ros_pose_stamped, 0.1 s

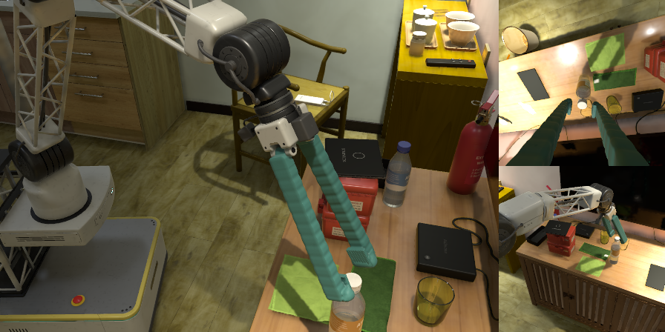R 932 -644 236, 40 -30 -87, 60 80 0, 65. Camera 783 -1151 843, -3 81 -59, 100 1 -4
pose: {position: {x: 0.9317, y: -0.6438, z: 0.2355}, orientation: {x: 0.305, y: 0.917, z: -0.082, w: 0.245}}
gripper: {position: 0.0649}

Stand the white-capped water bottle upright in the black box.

pose: {position: {x: 0.9338, y: -0.6459, z: 0.2202}, orientation: {x: 0.305, y: 0.917, z: -0.082, w: 0.246}}
